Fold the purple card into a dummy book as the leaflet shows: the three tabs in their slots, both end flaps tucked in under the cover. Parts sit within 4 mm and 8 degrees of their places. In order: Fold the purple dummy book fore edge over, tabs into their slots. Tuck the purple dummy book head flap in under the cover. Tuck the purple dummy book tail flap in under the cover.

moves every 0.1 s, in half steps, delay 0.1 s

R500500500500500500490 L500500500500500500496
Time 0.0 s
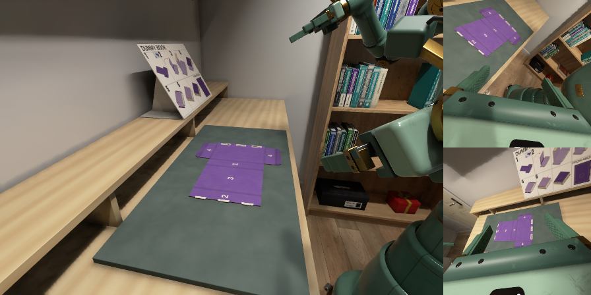C526 R562494449412546487497522598110e666510480 L551533317504556583593467518110e615506242

R492514495493500497500 L490504504508492497500
R480534491484498493479 L473508510521482492493
R465558477475496490500 L452516514534468483500
R450578461467492485485 L432520512546454476494
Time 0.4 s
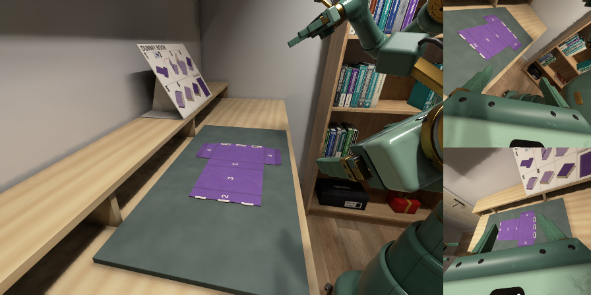C526 R559500447414548482497530595085e665511479 L546534319498546589589461523099e615509244

R443582443465488486500 L425522500551444473500
R445578428468486487487 L423524487552440470495
R450568413475482490500 L425524471551438468500
R454558404479480492488 L429528457550438466495
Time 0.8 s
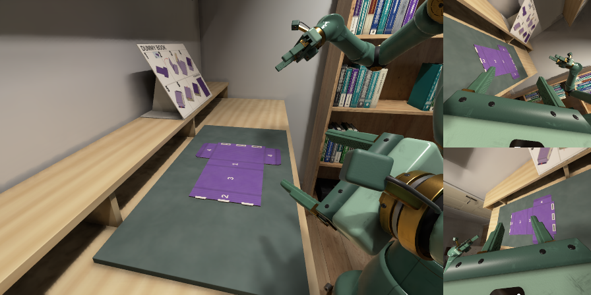C526 R547518434422550462493553585057e656515478 L530539318467515593564431534088e618522253

R457550397484478493500 L433532445549440465500
R460542391487478494489 L436534436548440463494
R466536385489476497500 L443538427548440460500
R473528385493476500489 L453540421550442459495
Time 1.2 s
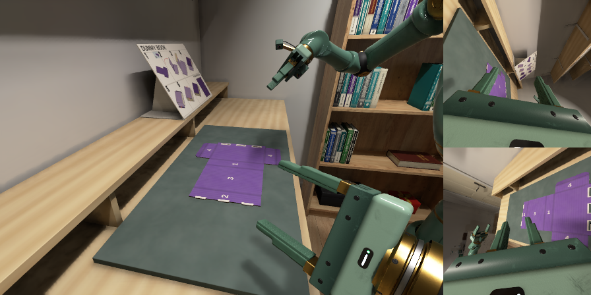C526 R537529411432548445483563576034e639520474 L515546306431500572526407525077e624532261

R480522381496474500500 L460538417551444461500
R483520379498474501489 L465538418553446460494
R487518378502474503500 L472536421554448459500
R492514375505472504488e435522427 L479530426556450458495
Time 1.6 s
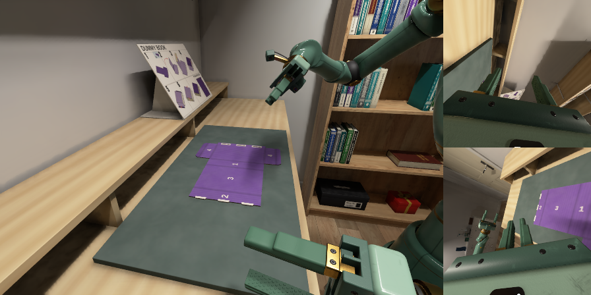C526 R531535386444547432469564570012e624527462 L506555288408504540491401489066e627537265

R497512374507472507500 L484518437558452461500
R502512379509472511500 L489510448559456463500
R507514380513470513500 L497504464561460462500
R511514382516468514500 L504500476562464459500
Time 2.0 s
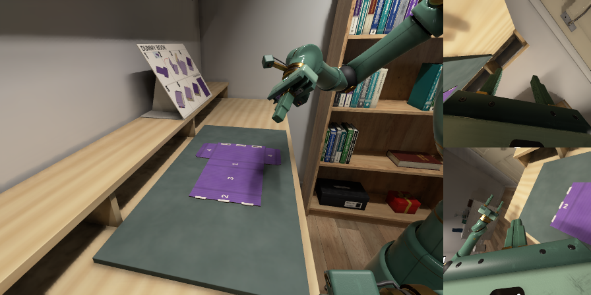C526 R530538359456549425451557566000e610530446 L502559276403522513475422442061e625531256

R513516386521468518500 L512490497562470456500
R513522386528466525500 L524478520563474454500
R512528391535462533500 L542466544561478447500
R505530407538462538500 L564458564557484441500
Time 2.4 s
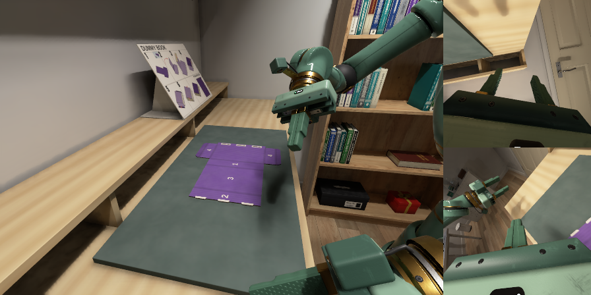C526 R532545330469559426424531557000e595526426 L508555279416554510473475407061e619512242

R500528432535468537500 L574458569547492442500
R494520457529476531500 L570464562532496454500
R495512477520484521500 L548474543520500468500
L520488521
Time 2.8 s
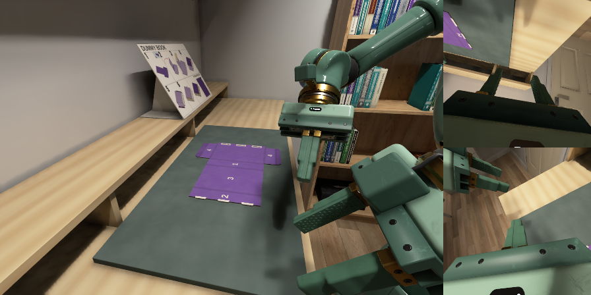C526 R531549320468567433411503545000e589521417 L522549290437575522476507403061e618505238

L501494506
R500498500
R500498500 L498496501500500500500
hold
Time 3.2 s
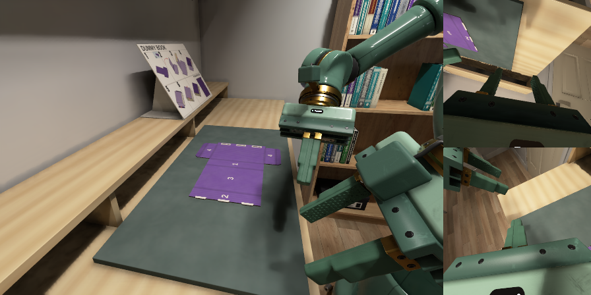C526 R531550320468568434410501544000e588520415 L523548291440576524475510404061e617504238

hold
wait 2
R503498501 L501496502
hold
hold
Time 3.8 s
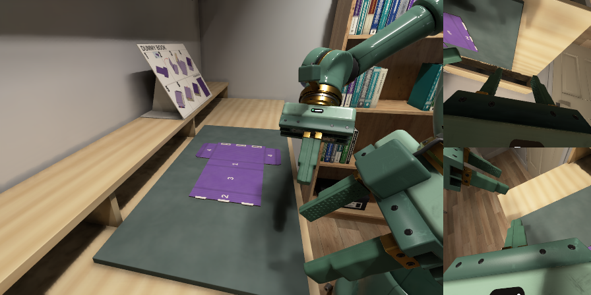C526 R531550320468568434410501544000e588520415 L523548291440576524475510404061e617503238

hold
B500498500
B500491501
B500481501
B500471502
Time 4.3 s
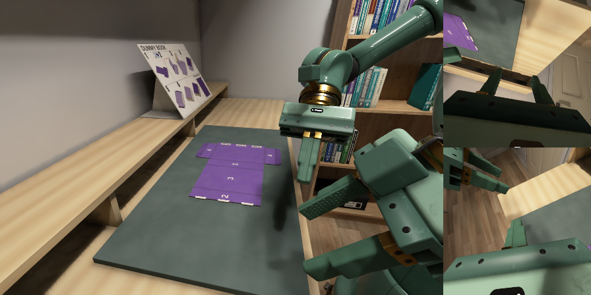C526 R531550321468568434410500544000e588520420 L523548293440576524475511404061e617503242

B500463502
B500455503
B500450503
B500445503
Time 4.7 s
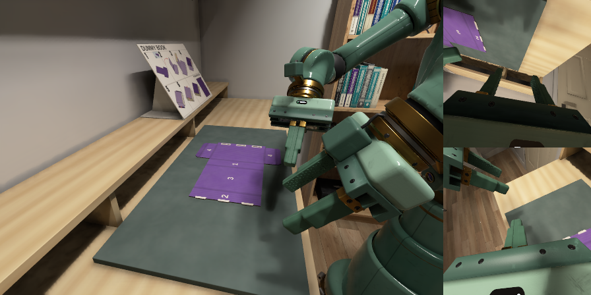C526 R529550336468568434410500544000e586520432 L521548307440576523476510404061e616503255

B499443504
B499443504
B500443503
B500446503
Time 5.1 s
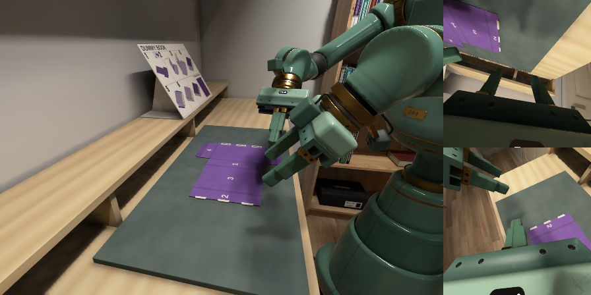C526 R526550359469568434410501543000e582520456 L519548331439576522477510403061e614503279

B500452503
B500459503
B500467502
B500475501
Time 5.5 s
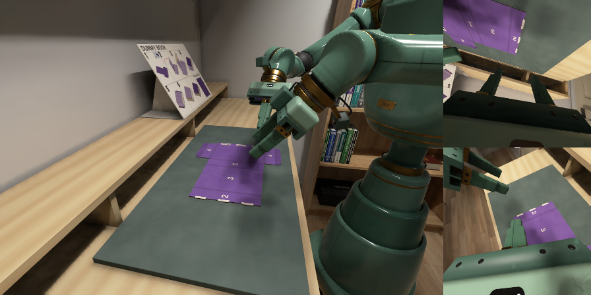C526 R524550380470568433409501542000e578520476 L516548351439576522478510403061e612503300

B500485501
L501500497
hold
hold
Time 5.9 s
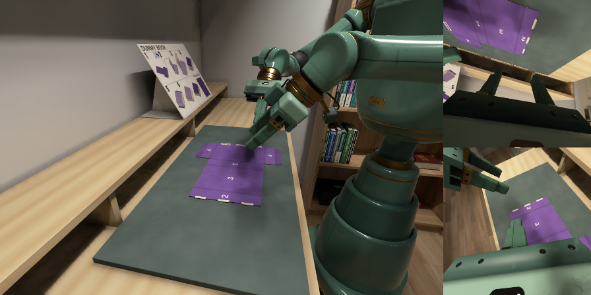C526 R523550386470568433409501541000e577520484 L516548358439576521478510403061e611503307

hold
hold
R501500502 L501500502
R502510499e495506503 L502510499e501518502
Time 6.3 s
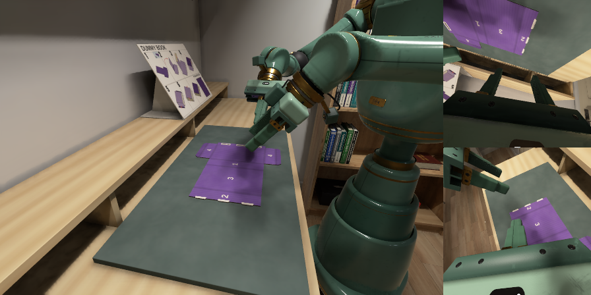C526 R523550386470568433409501542000e577520483 L516548357439576522478510403061e611503307

R502526499e490518506 L502526499e501540502
R500540500e488532507 L500542500e499556503
R498550501e492540505 L498550501e499560503
R500552500e493542504 L500552500500500500500e499558503
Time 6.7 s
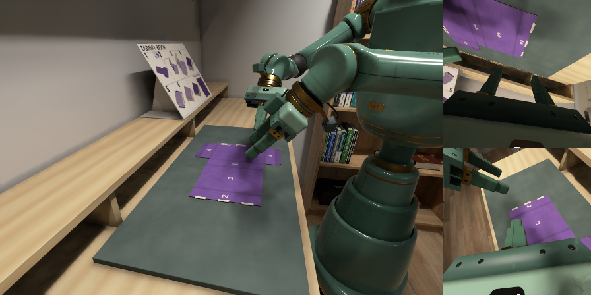C526 R523555386470568433409500542000e576523484 L516554357439576522478510403061e612511308

R502542499e490538504 L500542500e498552501
R502536499e489538505 L501536502e497548499
R501536502e489540505 L501536502e498546497
R501538502e490540504 L500538500e498548497
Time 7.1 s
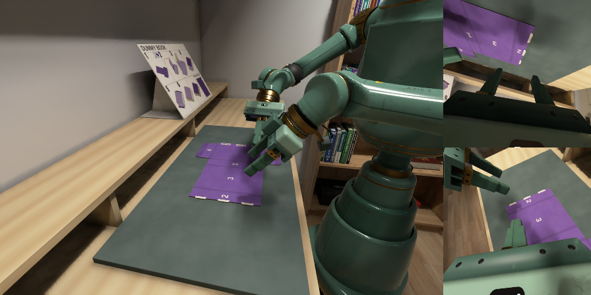C526 R523566385470568433409501542000e574532485 L516564357439576522478511403061e611523308

R500538500e490540504 L502538499e498548497
R500536500e489540505 L502538499e498548497
R501534502e489540505 L500536500e496550498
R503528501e487538506 L501526502e495546496
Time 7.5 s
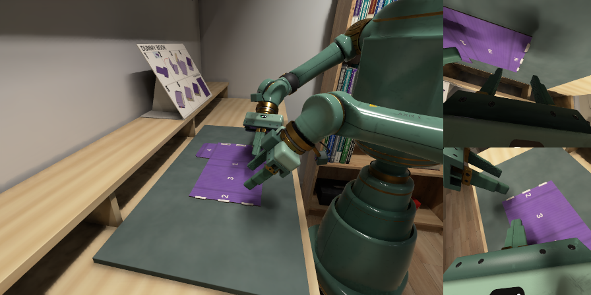C526 R523575386470568433409501542000e572542487 L516573357439576522478510403061e611534307

R502514499e487524506 L501512502e497534495
R500500500 Le499514498
L502496499
hold
